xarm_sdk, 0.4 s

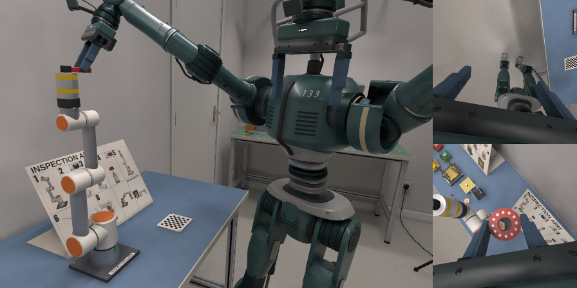R 597 -340 1358, 49 2 -87, 4 -100 0, 51. L 350 193 1322, 0 0 -100, 0 -100 0, 110. Base. Camera 778 482 1348, -61 -76 -25, -79 62 4
right.set_servo_cartesian([597.3, -340.4, 1358.2, 179.8, -29.5, 2.4])
right.set_gripper_position(391)
left.set_servo_cartesian([350.3, 192.9, 1321.8, 180.0, -0.1, 0.0])
left.set_gripper_position(850)
base.move(0.0, 0.0, 0.0)

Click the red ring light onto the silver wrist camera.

right.set_servo_cartesian([657.6, -277.5, 1382.1, 179.6, -30.0, 7.8])
right.set_gripper_position(295)
left.set_servo_cartesian([350.4, 192.9, 1321.8, 180.0, -0.1, 0.0])
